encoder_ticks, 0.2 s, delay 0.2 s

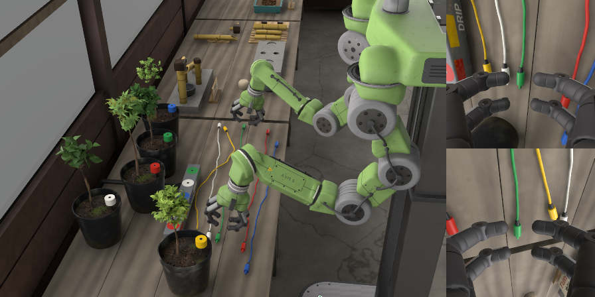R joints 32 -10 38 86 40 -117 8, 472 -440 874, 29 -17 -94, 96 2 29, 26, tips 18 -21 131, 18 21 130, -18 21 130, -18 -21 130. L joints -7 -29 51 92 38 -118 47, 466 161 875, 31 0 -95, -95 -2 -31, 26, tips 18 21 131, 18 -21 130, -18 -21 130, -18 21 130. Torso joints 724. Base. Camera 237 1350 1969, 15 -81 -56, -99 -15 -4
2411,1939,2483,3031,2498,713,2138,26,18,-21,131,18,21,130,-18,21,130,-18,-21,130,1974,1720,2629,3095,2483,700,2582,26,18,21,131,18,-21,130,-18,-21,130,-18,21,130,724,0,0,2048

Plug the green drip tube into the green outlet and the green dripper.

2407,2104,2470,2776,2584,568,2223,26,18,-21,131,18,21,130,-18,21,130,-18,-21,130,1924,1884,2654,2819,2589,555,2711,26,18,21,131,18,-22,130,-18,-22,130,-18,22,131,724,0,0,2048
